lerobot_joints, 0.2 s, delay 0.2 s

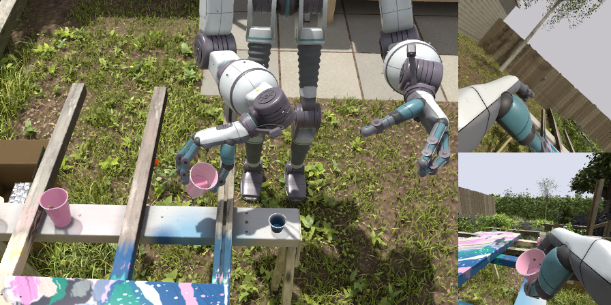R joints 33 4 -23 98 -57 -97 107, 711 -239 833, 52 -33 -79, -5 -93 35, 50, tips 22 19 153, 30 90 154, 6 89 155. L joints 27 16 -4 113 22 -31 75, 777 175 1035, 64 -75 -17, -77 -63 -13, 119, tips 21 13 152, 30 -130 154, 6 -130 154. Torso joints 503. Camera 1498 -125 1747, -69 -4 -72, -5 100 0
{"right_j1.pos": 32.6, "right_j2.pos": 4.5, "right_j3.pos": -22.9, "right_j4.pos": 98.1, "right_j5.pos": -56.9, "right_j6.pos": -96.8, "right_j7.pos": 106.9, "right_grip.pos": 42, "right_thumb_x.pos": 21.8, "right_thumb_y.pos": 18.7, "right_thumb_z.pos": 153.1, "right_index_x.pos": 29.6, "right_index_y.pos": 89.6, "right_index_z.pos": 154.4, "right_middle_x.pos": 6.0, "right_middle_y.pos": 89.4, "right_middle_z.pos": 154.9, "left_j1.pos": 27.4, "left_j2.pos": 16.2, "left_j3.pos": -4.4, "left_j4.pos": 112.8, "left_j5.pos": 21.5, "left_j6.pos": -31.4, "left_j7.pos": 75.4, "left_grip.pos": 100, "left_thumb_x.pos": 21.4, "left_thumb_y.pos": 13.5, "left_thumb_z.pos": 151.9, "left_index_x.pos": 29.9, "left_index_y.pos": -129.6, "left_index_z.pos": 153.6, "left_middle_x.pos": 5.8, "left_middle_y.pos": -130.1, "left_middle_z.pos": 154.5, "t1.pos": 503.2}

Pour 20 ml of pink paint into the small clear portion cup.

{"right_j1.pos": 34.7, "right_j2.pos": 2.5, "right_j3.pos": -28.6, "right_j4.pos": 95.9, "right_j5.pos": -53.5, "right_j6.pos": -98.9, "right_j7.pos": 93.6, "right_grip.pos": 30, "right_thumb_x.pos": 21.5, "right_thumb_y.pos": 27.0, "right_thumb_z.pos": 152.6, "right_index_x.pos": 29.6, "right_index_y.pos": 84.8, "right_index_z.pos": 153.7, "right_middle_x.pos": 6.1, "right_middle_y.pos": 86.5, "right_middle_z.pos": 154.3, "left_j1.pos": 27.5, "left_j2.pos": 16.2, "left_j3.pos": -4.4, "left_j4.pos": 112.8, "left_j5.pos": 21.6, "left_j6.pos": -31.4, "left_j7.pos": 75.4, "left_grip.pos": 100, "left_thumb_x.pos": 21.3, "left_thumb_y.pos": 13.5, "left_thumb_z.pos": 151.9, "left_index_x.pos": 30.0, "left_index_y.pos": -129.5, "left_index_z.pos": 153.6, "left_middle_x.pos": 5.8, "left_middle_y.pos": -130.1, "left_middle_z.pos": 154.5, "t1.pos": 502.7}
